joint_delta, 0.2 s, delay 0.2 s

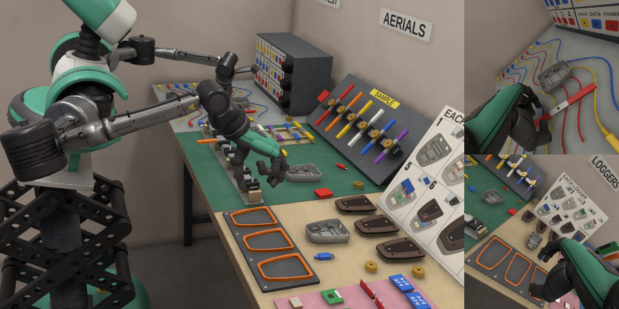R joints 92 117 -61 114 103 -67 -1, 397 -502 172, 0 0 -100, 100 2 0, 51, tips 16 14 124, 24 79 125, 6 80 125, -10 40 66, -21 39 60. L joints 97 51 -85 95 56 -112 123, 563 330 25, 0 0 -100, -7 -100 0, 13, tips 17 -27 106, 17 -67 108, 6 -43 74, -10 -40 66, -22 -39 60. Torso joints 157. Base. Camera 64 -1384 670, 27 86 -42, 96 -28 4

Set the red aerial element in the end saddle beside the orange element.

R500500500500500500500499t500501500i500500500m500500500l500500500 L489499499496497508506501t500500500i501499500m500500500r500500500l500500500 B500500500
